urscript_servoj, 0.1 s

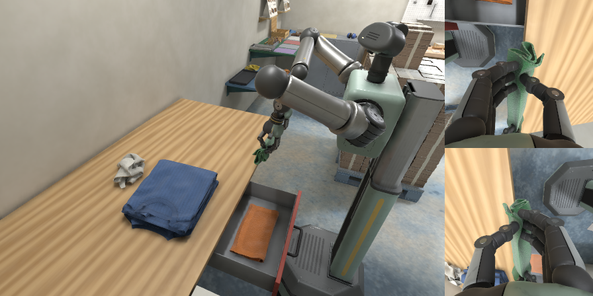R joints 120 25 -113 134 -68 4 15, 407 -99 979, 17 -1 -98, -98 -1 -17, 4, tips 0 -8 143, 23 7 145, 0 13 147, -23 8 145. L joints 118 27 -110 134 -70 3 15, 405 101 976, 17 0 -99, 99 0 17, 6, tips 0 10 143, 23 -9 145, 0 -13 147, -23 -8 145. Torso joints 725. Base. Camera 200 1108 1635, 33 -77 -55, -91 -41 3
servoj([2.0954, 0.4445, -1.9652, 2.3355, -1.1915, 0.0670, 0.2638]) # right
rq_move(248) # right
set_thumb([0.000, -0.008, 0.143]) # right
set_index([0.023, 0.007, 0.145]) # right
set_middle([0.000, 0.013, 0.147]) # right
set_ring([-0.023, 0.008, 0.145]) # right
servoj([2.0544, 0.4646, -1.9281, 2.3404, -1.2287, 0.0574, 0.2678]) # left
rq_move(243) # left
set_thumb([0.000, 0.010, 0.143]) # left
set_index([0.023, -0.009, 0.145]) # left
set_middle([0.000, -0.013, 0.147]) # left
set_ring([-0.023, -0.008, 0.145]) # left
set_torso([0.725])
set_base([0.000, 0.000, 0.0000])

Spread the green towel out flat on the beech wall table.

servoj([2.0956, 0.4408, -1.9639, 2.3345, -1.1926, 0.0682, 0.2671]) # right
rq_move(255) # right
set_thumb([0.000, -0.002, 0.140]) # right
set_index([0.023, 0.006, 0.144]) # right
set_middle([0.000, 0.005, 0.144]) # right
set_ring([-0.023, 0.006, 0.144]) # right
servoj([2.0547, 0.4690, -1.9288, 2.3433, -1.2283, 0.0558, 0.2663]) # left
rq_move(255) # left
set_thumb([0.000, 0.002, 0.139]) # left
set_index([0.023, -0.006, 0.144]) # left
set_middle([0.000, -0.006, 0.144]) # left
set_ring([-0.023, -0.006, 0.145]) # left
set_base([-0.004, 0.063, -0.0033])
